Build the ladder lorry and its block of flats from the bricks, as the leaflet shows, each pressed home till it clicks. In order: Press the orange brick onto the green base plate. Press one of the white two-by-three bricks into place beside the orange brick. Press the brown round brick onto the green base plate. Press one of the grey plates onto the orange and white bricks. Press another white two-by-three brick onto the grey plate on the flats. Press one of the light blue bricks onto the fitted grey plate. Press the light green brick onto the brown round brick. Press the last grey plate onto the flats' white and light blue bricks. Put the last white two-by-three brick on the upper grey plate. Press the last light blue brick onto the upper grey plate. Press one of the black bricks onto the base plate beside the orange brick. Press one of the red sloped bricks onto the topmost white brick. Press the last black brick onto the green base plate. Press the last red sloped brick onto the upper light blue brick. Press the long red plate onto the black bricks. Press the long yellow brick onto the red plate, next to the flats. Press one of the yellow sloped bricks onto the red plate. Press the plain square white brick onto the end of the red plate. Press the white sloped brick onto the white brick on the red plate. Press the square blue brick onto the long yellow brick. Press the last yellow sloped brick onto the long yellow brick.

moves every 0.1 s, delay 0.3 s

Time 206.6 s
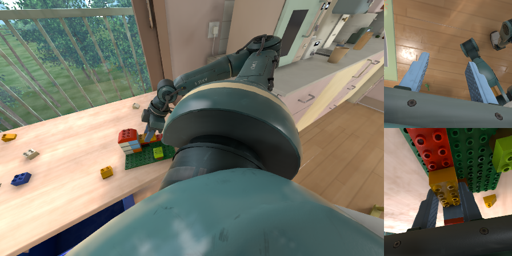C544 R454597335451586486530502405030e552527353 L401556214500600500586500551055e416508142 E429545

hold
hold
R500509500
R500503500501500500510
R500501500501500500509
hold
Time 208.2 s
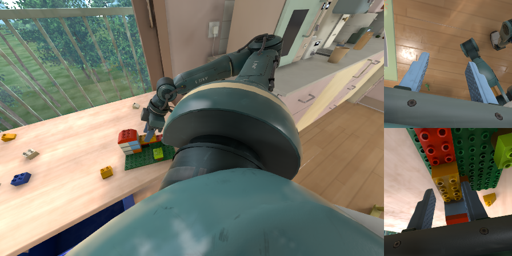C544 R455593336452587487530503405039e553527352 L401556214500600500586500551055e416508142 E429545

R505496553503503491500
R505497554502503490500
R505497553502503490500
R505498553502503491500
R505499554503503491500
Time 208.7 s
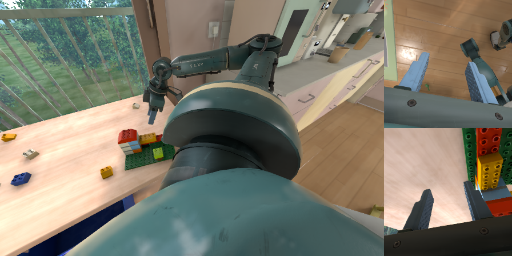C544 R456588359464593492527502404046e549528355 L401556214500600500586500551055e416508141 E429545

R505501553503503491500
R504503548502502491500
R504505541502502492500
R503506531502502494500
R502507522
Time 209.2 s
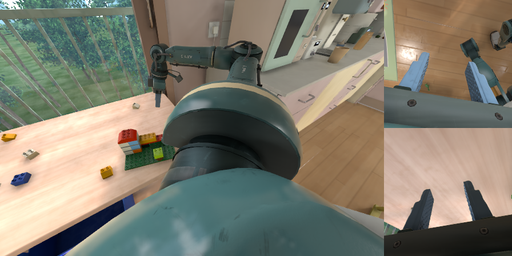C544 R459587384478597496522501403046e541534359 L401556214500600500586500551055e416508141 E429545

R501507513501501498500
R500506506
hold
hold
hold
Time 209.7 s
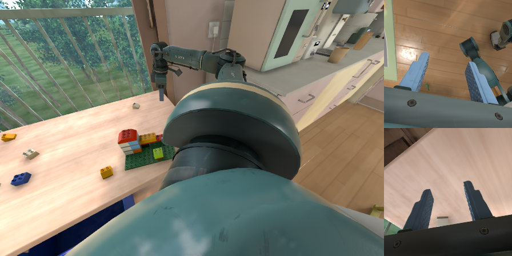C544 R460590399487599497520500402046e531540362 L401556214500600500586500551055e416508141 E429545

B502502502
B509507507
B519515515
B529523523
B536529529
